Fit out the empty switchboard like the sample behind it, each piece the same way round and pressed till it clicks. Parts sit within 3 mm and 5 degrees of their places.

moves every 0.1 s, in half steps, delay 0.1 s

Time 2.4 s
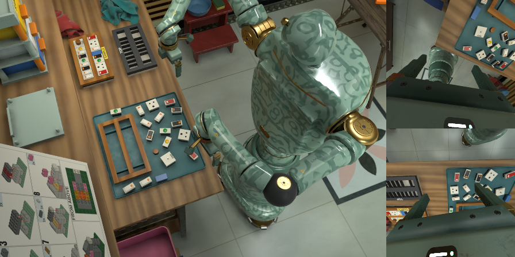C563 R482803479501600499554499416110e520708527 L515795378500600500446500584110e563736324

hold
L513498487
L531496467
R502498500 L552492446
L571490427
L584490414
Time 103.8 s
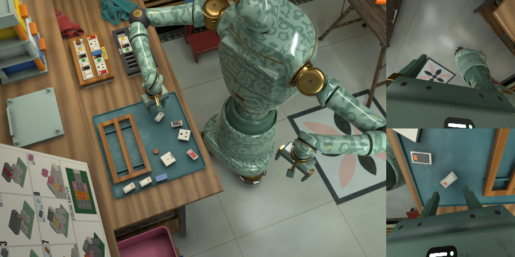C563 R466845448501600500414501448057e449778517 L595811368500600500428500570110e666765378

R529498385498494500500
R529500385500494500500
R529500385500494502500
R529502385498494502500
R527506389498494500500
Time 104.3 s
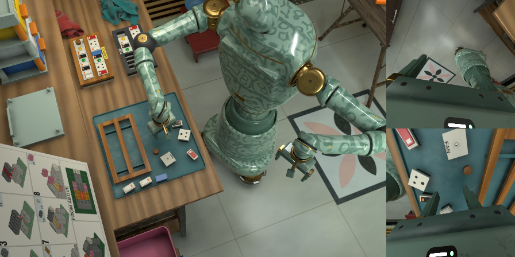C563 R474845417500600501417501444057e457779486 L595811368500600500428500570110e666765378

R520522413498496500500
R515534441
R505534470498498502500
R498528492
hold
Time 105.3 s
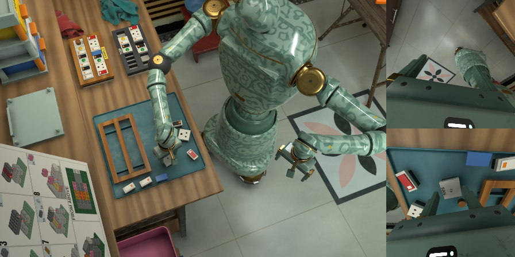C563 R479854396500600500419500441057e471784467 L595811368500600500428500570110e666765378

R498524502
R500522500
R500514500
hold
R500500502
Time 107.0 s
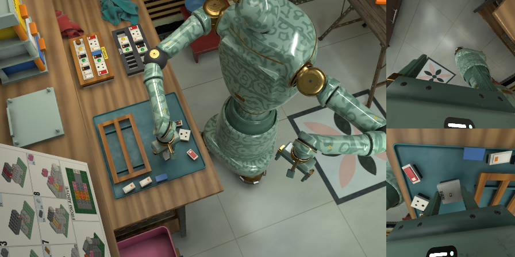C563 R478844400499600500419499441048e468779470 L595811368500600500428500570110e666765378

R457478612500506498500e435492605
R457494620502506498500
R457502620
R455502620502504500500
R455500620502506500500
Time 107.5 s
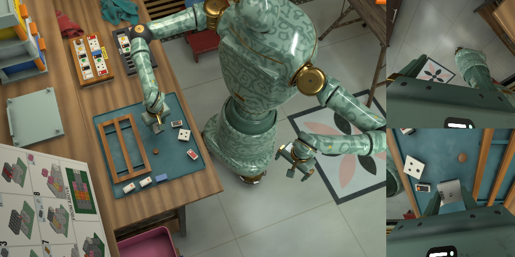C563 R466840430500600499417499444048e452775497 L595811368500600500428500570110e666765378

R455500622502506498500
R455500622502506498500
R455502622502506500500
R455502620502506500500
R455502620
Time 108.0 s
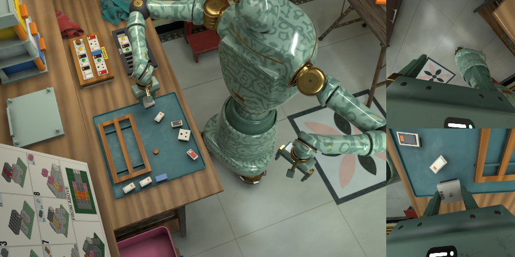C563 R454840462500600499414499449048e449773530 L595811368500600500428500570110e666765378

R455500622502504500500
R455500622502506500500
R455500620502506500500
R457500620502506498500
R457500620
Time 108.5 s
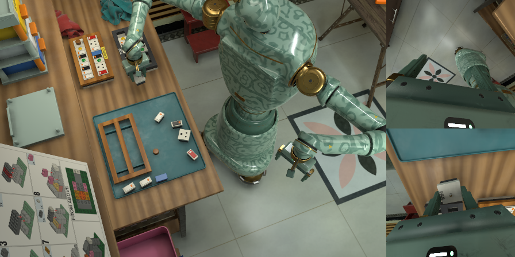C563 R441840494500600500412500453048e459771560 L595811368500600500428500570110e666765378

R455500620500504500500
R455500618500506500500
R457500618502506500500
R457500618502506500500e542498540
R455500618e541500534
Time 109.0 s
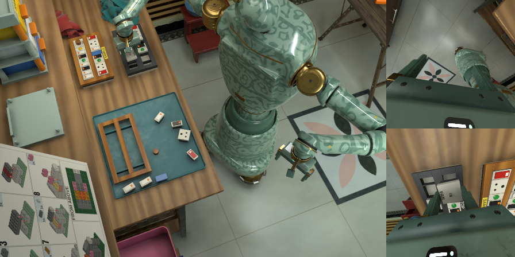C563 R429840526500600500410500457048e474768578 L595811368500600500428500570110e666765378

R455500618502504500500e533496525
R457498618502506500500e523496517
R457500616502506500500e516496511
R457504612500506500500e506502504
R464512597
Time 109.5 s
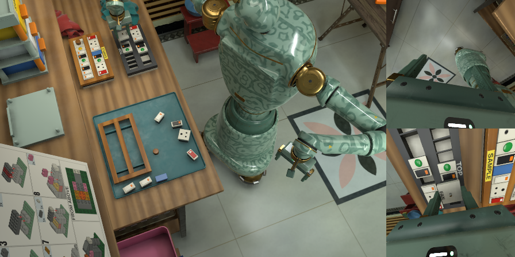C563 R417840557501600500408500462048e481768584 L595811368500600500428500570110e666765378

R471520575502502502500
R484526541
R493524512
R498514500
hold
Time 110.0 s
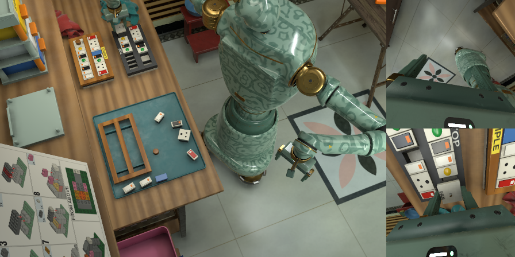C563 R412846571500600500407500463048e480769583 L595811368500600500428500570110e666765378

hold
hold
R500510496
R500522494500502498500
R500526496
R500524500500500500500
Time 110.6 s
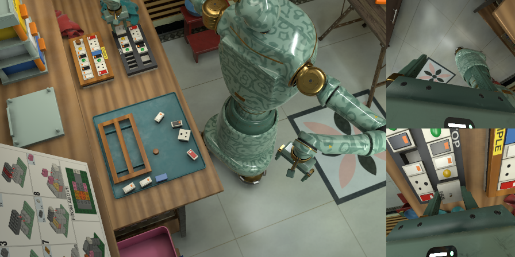C563 R411849570500600500407500464048e478769582 L595811368500600500428500570110e666765378

R502514500
R502504500
hold
hold
R500510498
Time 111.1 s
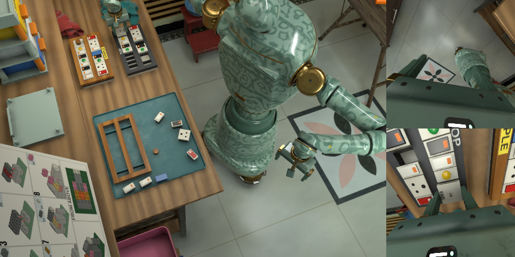C563 R411852570500600500407500464048e477770581 L595811368500600500428500570110e666765378

R500522498
R502526498
R502524498
R502520498
R502522498
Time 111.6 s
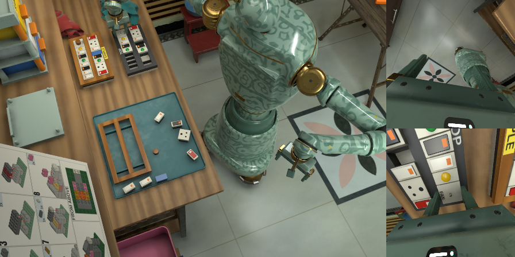C563 R411856570499600500407500464048e476770580 L596811368500600500428500570110e666765378

R502510498
R502500498
R502496498
hold
hold
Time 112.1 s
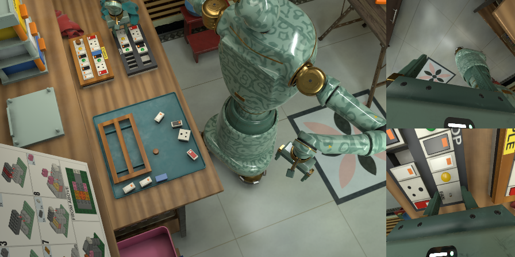C563 R411856570499600500407499464048e477770580 L595811368500600500428500570110e666765378

R500496498500500498510
R500496498500500498509
hold
R502500500
hold
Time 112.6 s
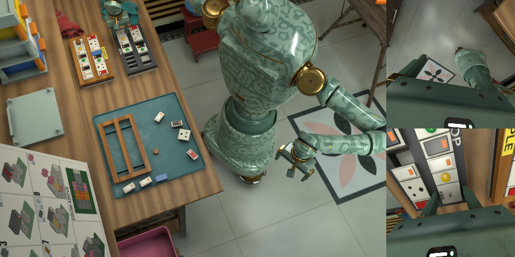C563 R411855570500600500407500464057e476770580 L595811368500600500428500570110e666765378

hold
hold
R502478500
R504458492e517500515
R522452465
R539458434500502500500
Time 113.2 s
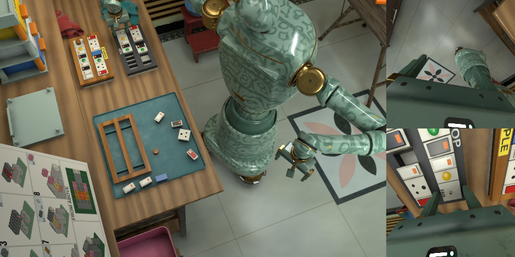C563 R412851569500600500407500464057e478770582 L595811368500600500428500570110e666765378

R552474412500504500500
R558490398
R563500393498504500500e500502500
R563502391e490508494
R563500391498504498500e484508489
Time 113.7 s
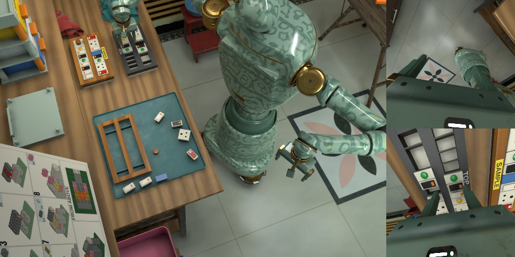C563 R425845546500600501406500466057e482768585 L595811368500600500428500570110e666765378

R563500391498504500500
R563502393
R563500391498504498500
R563498391498504498500
R563500393500504500500
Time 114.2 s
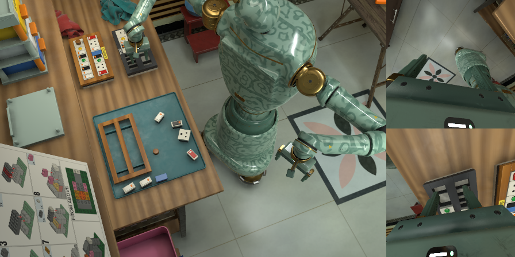C563 R441845520500600500405500469057e474769578 L595811368500600500428500570110e666765378

R563500393
R563500393498502500500e438506417
R563500393498504500500e440506405
R561498393498504500500e444508396
R563500393498504498500
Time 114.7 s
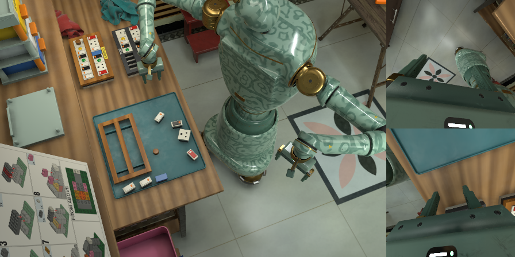C563 R458845491500600500404500472057e458772558 L595811368500600500428500570110e666765378

R563498393498504500500
R563498395
R563500393498504500500
R561502393
R559508396498502500500
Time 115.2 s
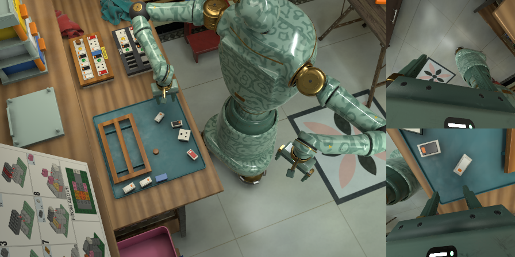C563 R476845459500600501403500476057e449776524 L595811368500600500428500570110e666765378

R548522418498502500500
R532534443498502500500
R515536473
R502528492
R498514502
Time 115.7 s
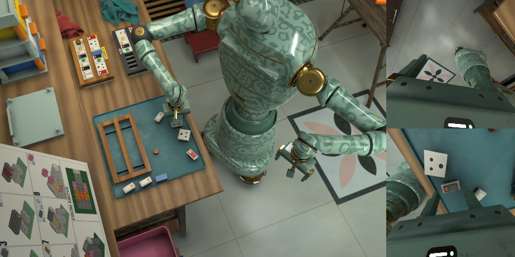C563 R488852440500600500403500477057e452782501 L595811368500600500428500570110e666765378

R500504502
hold
hold
R500510502500498500500
R498520502
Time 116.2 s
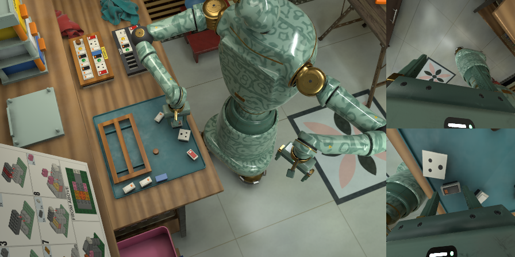C563 R488854440500600500403500477057e452783501 L595811368500600500428500570110e666765378

R500524502
R500522500
R500512500
hold
hold
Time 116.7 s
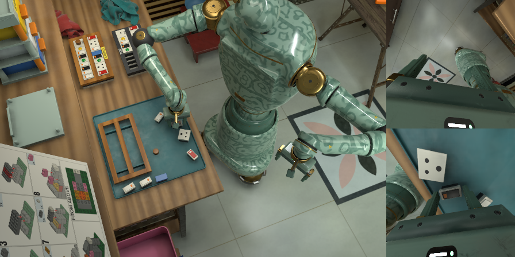C563 R487859440500600500403500477057e453786501 L595811368500600500428500570110e666765378

R500500502500498500480
hold
R500498500
hold
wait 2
R502478500
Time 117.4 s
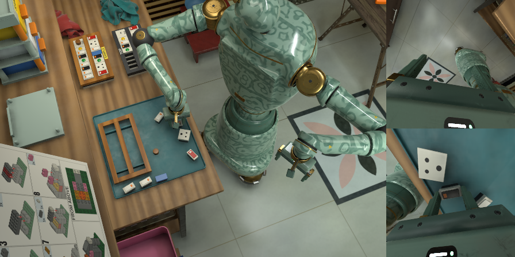C563 R487859440500600500403500476048e453786501 L595811368500600500428500570110e666765378

R500452502500502500500
R496430508500508500500
R489420520500518500500
R472436543500540500500
R457462566500560498500
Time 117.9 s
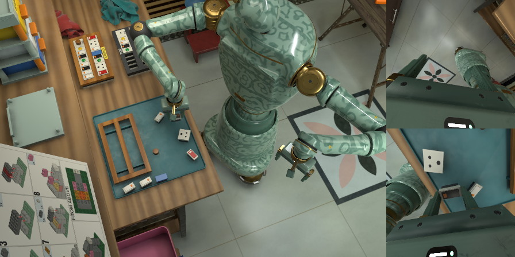C563 R485844443500600499401500486048e451779504 L595811368500600500428500570110e666765378

R451482576500572498500
R451494578500574500500
R451500578502574500500
R449500578502574500500
R449500580500572500500
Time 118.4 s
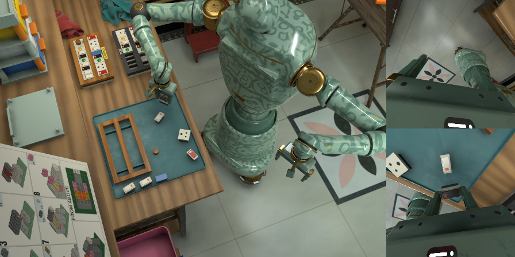C563 R473840461500600500410501545048e449778529 L595811368500600500428500570110e666765378

R449500580500572500500
R451500578500572500500
R451500578500574502500
R451500578502574502500
R451498578500572500500
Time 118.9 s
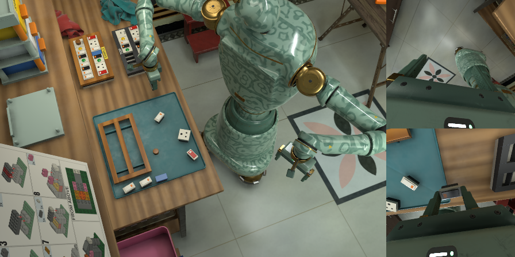C563 R458840484500600500466500594048e456775554 L595811368500600500428500570110e666765378

R451500578500572500500
R449500578500572500500
R449500578500572500500
R449498578500574500500
R451498578502574500500
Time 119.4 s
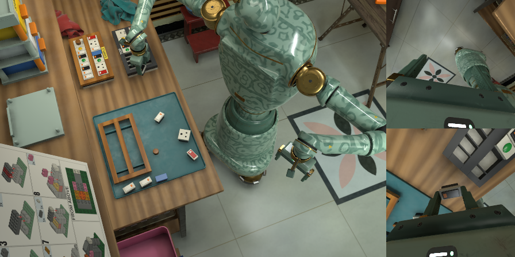C563 R445840503500600499527500596048e467770571 L595811368500600500428500570110e666765378

R451500578502572502500
R451500576500572502500e527494527
R451502576500572500500e525496523
R457512566500562500500e515500515
R468522553502548500500
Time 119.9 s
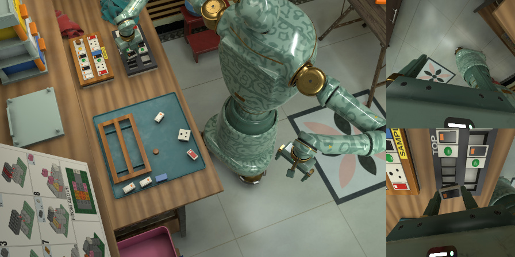C563 R430841526500600500586500552048e475766579 L595811368500600500428500570110e666765378

R483524527500526502500
R494524510500508502500
R500514502
hold
R502500500500500500500
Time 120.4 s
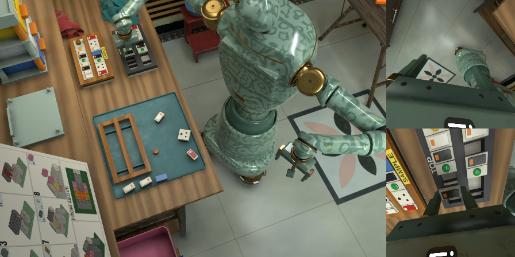C563 R427846531500600500593500536048e475767579 L595811368500600500428500570110e666765378

hold
R500500500
R500510498498500500500
R502520498
R502524500498500500500
R500524500
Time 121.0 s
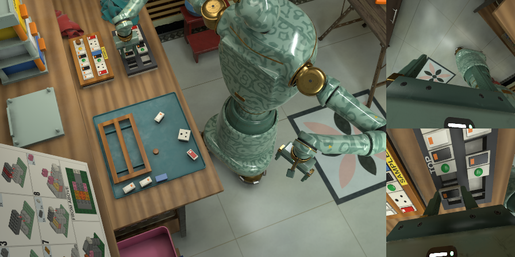C563 R427849531500600499593500536048e475767579 L595811368500600500428500570110e666765378

R500514500
hold
R500500500500500500500
hold
R500502500
R500510500
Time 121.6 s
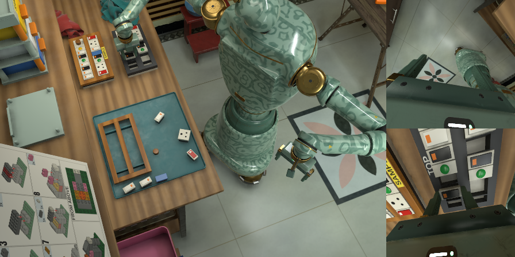C563 R427852531500600499593500536048e474768578 L595811368500600500428500570110e666765378

R500522500
R500528500
R500530500
R500530500
hold
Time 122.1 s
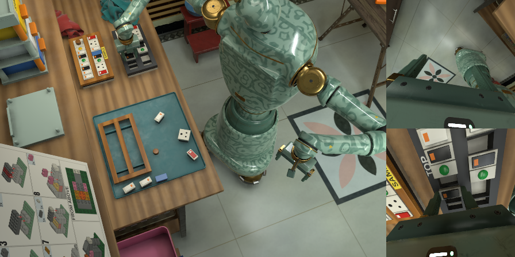C563 R427855531500600499593501536048e473768577 L596811368500600500428500570110e666765378

R500514500
R500500500
R500498500
hold
hold
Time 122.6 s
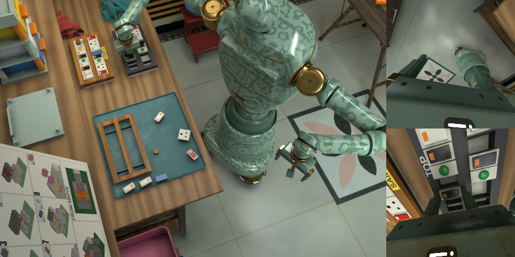C563 R427856531500600499593500536048e473768577 L595811368500600500428500570110e666765378

hold
R500498500498500500510
R500498500500500500509
hold
hold
hold
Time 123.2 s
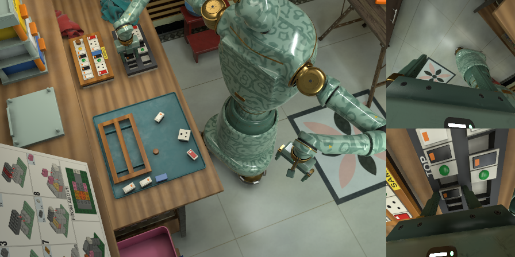C563 R427856531500600499593500536057e473768577 L595811368500600500428500570110e666765378

hold
R502478500
R504458494498498500500
R517452467500492500500
R531458435500486500500
R540474412500480500500
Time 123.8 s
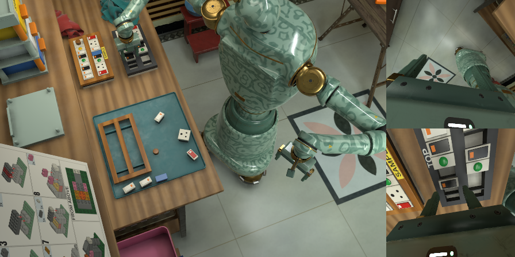C563 R430847526500600499592500540057e474767578 L595811368500600500428500570110e666765378

R546490400500476500500
R551498394500476500500
R553500394500476500500
R553500394500476500500
R551500394500476500500e451520424
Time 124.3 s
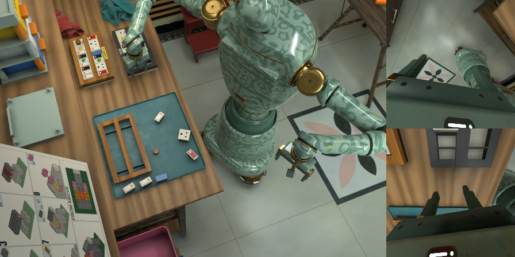C563 R443845499500600499581500559057e464771568 L595811368500600500428500570110e666765378

R551498394500476500500
R551498396500476500500
R553500396500476500500
R551500394500476500500
R551502394500478500500e477516391
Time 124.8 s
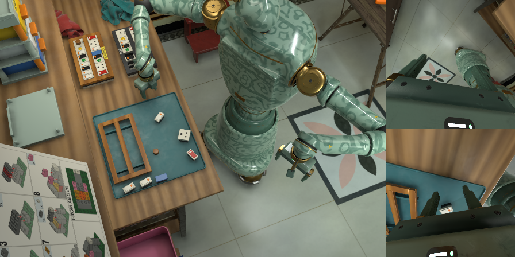C563 R457845470500600500566500575057e453777544 L595811368500600500428500570110e666765378

R548508400498478500500e485510395
R539524422498482500500
R526534447500488500500
R513534475500494500500
R504526492
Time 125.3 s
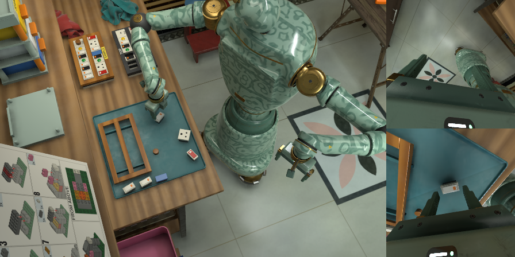C563 R467851449500600501553499585057e449782519 L595811368500600500428500570110e666765378

R500514502
R500504502
hold
hold
R500510500
R500520500498498500500
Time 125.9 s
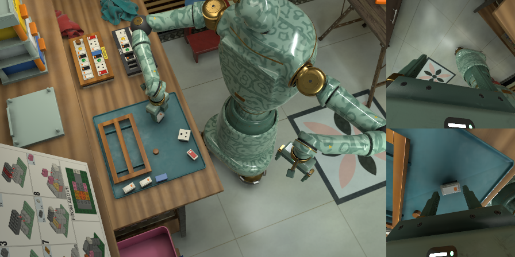C563 R467854449500600500553500585057e450784517 L595811368500600500428500570110e666765378

R502524502
R500520502
R500512500
hold
hold
